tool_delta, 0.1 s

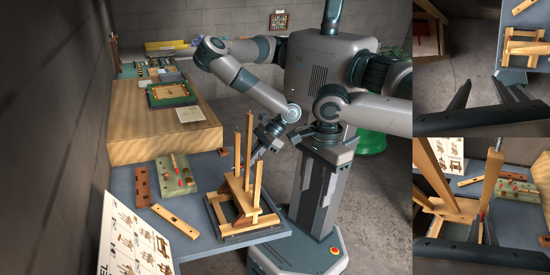R 126 617 834, -60 78 -16, -26 0 97, 10. L 271 499 549, 4 100 1, -44 0 90, 60. Base. Camera 759, -1 50 86, 100 3 0

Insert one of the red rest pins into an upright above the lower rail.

R498500499500500500511 L500500500500500500500 B500500500
